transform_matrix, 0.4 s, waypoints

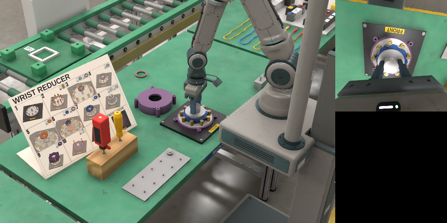R 336 136 70, -1 0 -100, -27 96 0, 39. Base. Camera -561 1339 1152, 53 -61 -59, -76 -65 0
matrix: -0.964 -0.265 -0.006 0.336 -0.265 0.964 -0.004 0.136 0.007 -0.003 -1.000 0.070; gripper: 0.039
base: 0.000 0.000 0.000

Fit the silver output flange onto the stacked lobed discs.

matrix: -0.964 -0.264 -0.005 0.336 -0.264 0.964 -0.004 0.136 0.006 -0.003 -1.000 0.068; gripper: 0.000
